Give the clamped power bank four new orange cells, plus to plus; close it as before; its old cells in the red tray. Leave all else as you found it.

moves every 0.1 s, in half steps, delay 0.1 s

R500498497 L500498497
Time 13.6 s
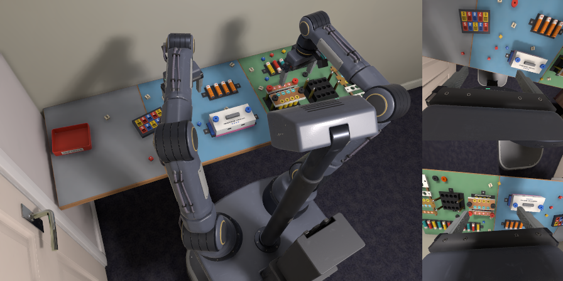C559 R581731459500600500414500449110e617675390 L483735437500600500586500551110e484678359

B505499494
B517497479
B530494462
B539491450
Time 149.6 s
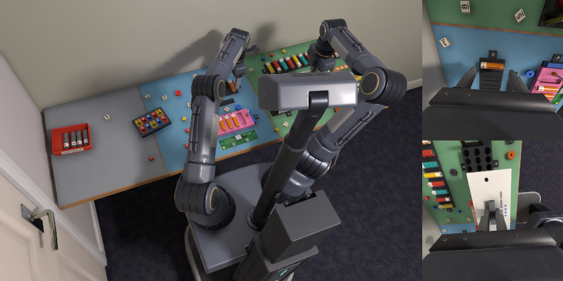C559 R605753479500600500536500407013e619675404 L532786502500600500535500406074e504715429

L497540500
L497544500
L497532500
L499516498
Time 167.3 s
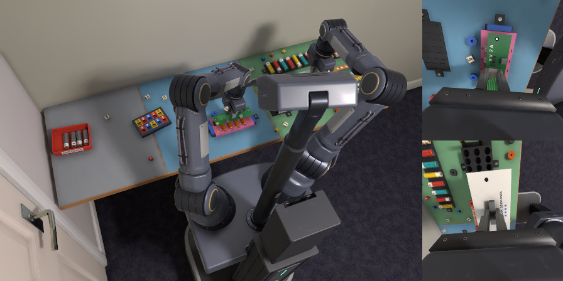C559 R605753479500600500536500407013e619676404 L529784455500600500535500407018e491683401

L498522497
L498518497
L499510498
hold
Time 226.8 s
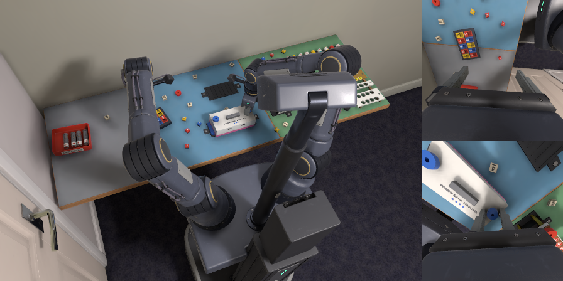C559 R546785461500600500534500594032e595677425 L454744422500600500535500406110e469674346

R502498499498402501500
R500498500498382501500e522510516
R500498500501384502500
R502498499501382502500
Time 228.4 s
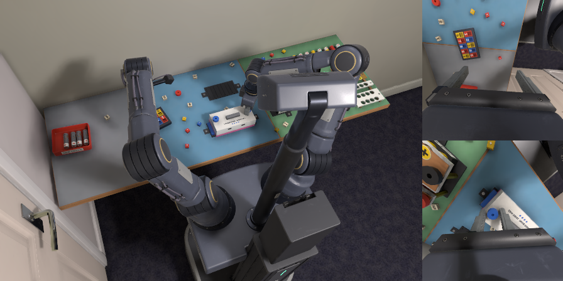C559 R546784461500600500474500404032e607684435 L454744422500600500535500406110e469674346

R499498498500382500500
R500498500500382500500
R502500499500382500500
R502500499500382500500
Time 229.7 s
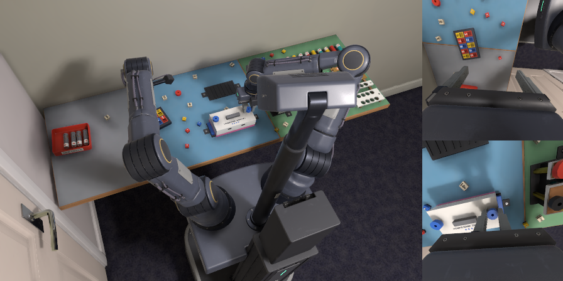C559 R546785461499600500597501522023e616695445 L454744422500600500535500406110e469675346

R502498499500596500500
R502498499500616500500e482478483
R502498499500618500500
R502498499500616500500
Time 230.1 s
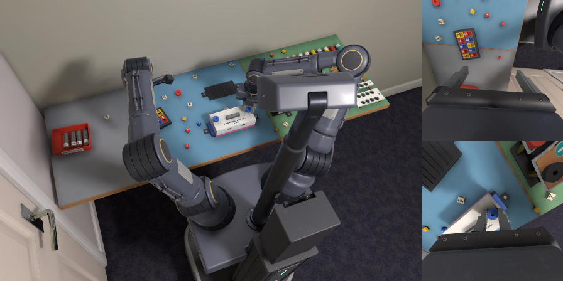C559 R546785461499600500594501466023e614691442 L454744422500600500535500406110e469674346

R502498499500618500500
R502498499500616500500
R502498499498616501500
R502498499498616501500
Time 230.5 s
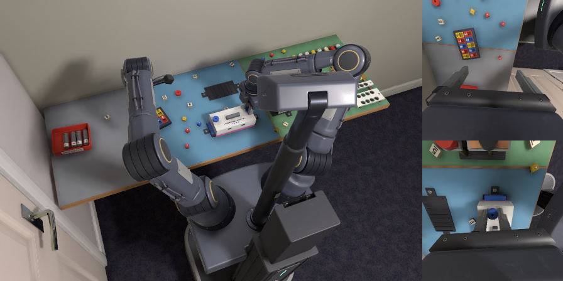C559 R546785461500600501534501406023e609686437 L454744422500600500535500406110e469674346

R502498499498616501500e488490487
R502498499498616501500
R502498499498616501500
R502498499498618501500
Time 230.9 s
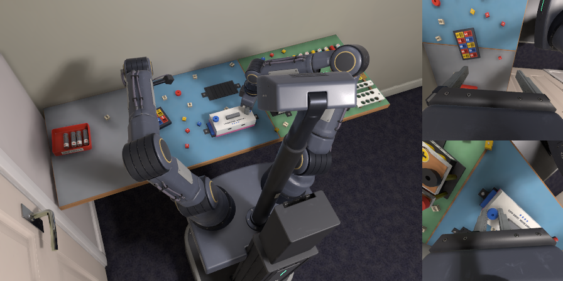C559 R546785461500600501451501413023e606683434 L454744422500600500535500406110e469674346

R502498499498614501500
R502498499498616501500
R502498499500618503500
R502498499501616502500e493494490
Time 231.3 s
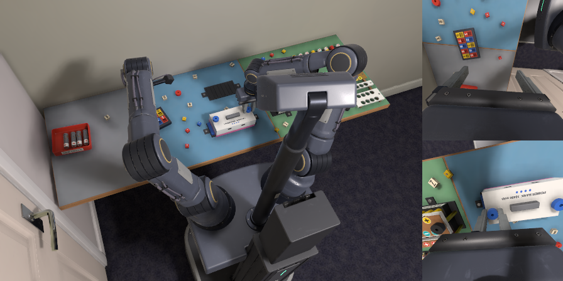C559 R546785461500600500402500482023e602681431 L454744422500600500535500406110e469674346

R502498499501618502500
R502498499501618502500
R502498499501616502500
R502498499501616502500
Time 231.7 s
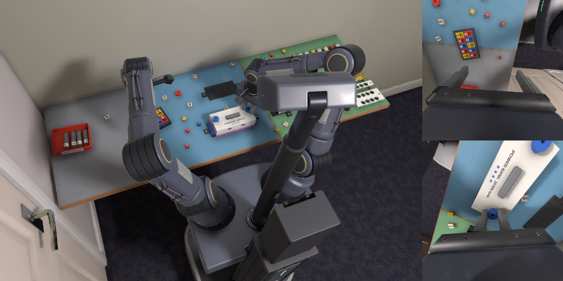C559 R546785461500600500423501564023e600679429 L454744422500600500535500406110e469674346

R502498499501618502500
R502498499501622502500
R502498499500614500510
R502498499500574500509
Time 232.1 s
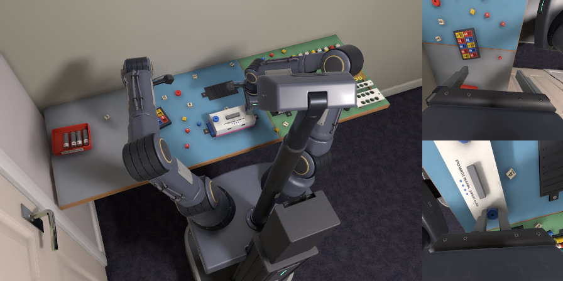C559 R546785461499600500497500600024e597677426 L454744422500600500535500406110e469674346

hold
R500498500500508500500
hold
hold
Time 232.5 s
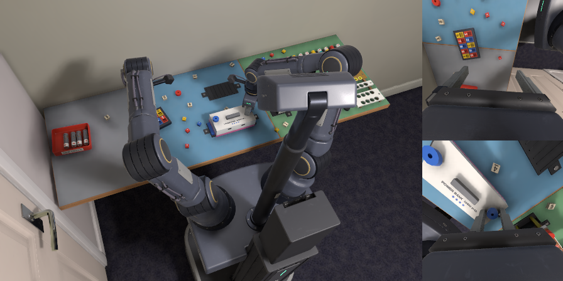C559 R546785461500600500529500596033e595677424 L454744422500600500535500406110e469674346

hold
hold
R500478497
R504452499502498499540
R518428504502486499540
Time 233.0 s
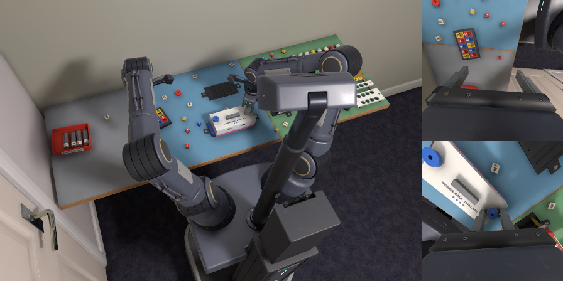C559 R546783461500600500530500595033e596677424 L454744422500600500535500406110e469674346

R536416508500470500540
R560422517500452500540
R578434524500436500540
R585444526499430498540
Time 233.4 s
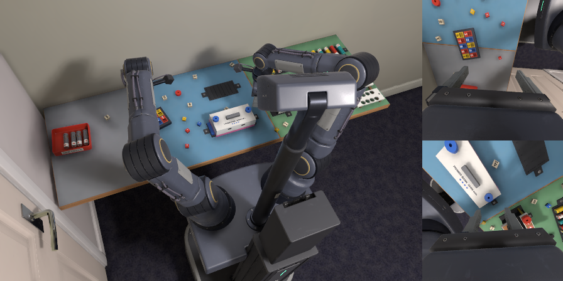C559 R553767463500600501509499600060e606674415 L454744422500600500535500406110e469674346

R582450523499432498535
R566462518500444500500
R544474512500462500500
R523486508502480499500
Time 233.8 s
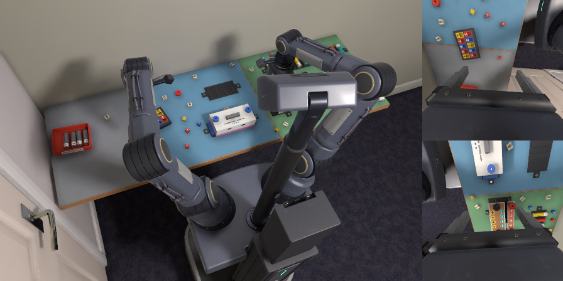C559 R570756468499600500462500592110e614674407 L454744422500600500535500406110e469674346

R508496501
R500500497499498498500
R500500497
R499500498500500500500
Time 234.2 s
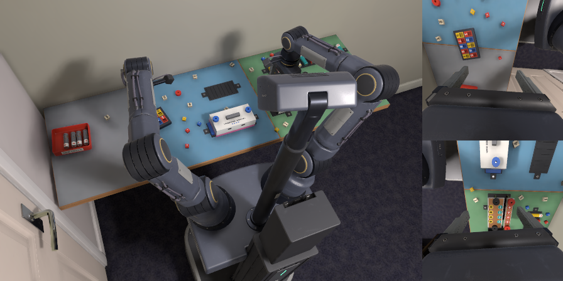C559 R573754469500600500453500589110e614674406 L454744422500600500535500406110e469674346

hold
R500498497
hold
hold
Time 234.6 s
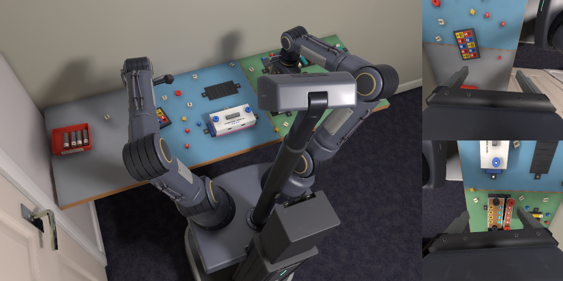C559 R573754469500600500453500589110e614674406 L454744422500600500535500406110e469674346

hold
hold
hold
hold
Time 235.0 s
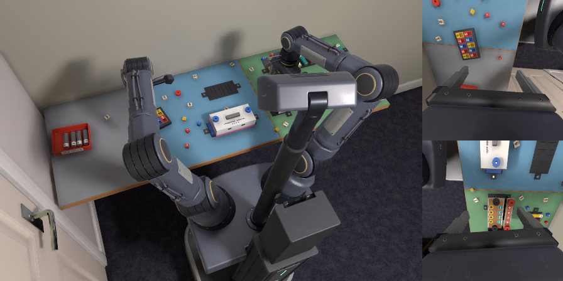C559 R573754469500600500453500589110e614674406 L454744422500600500535500406110e469674346

done
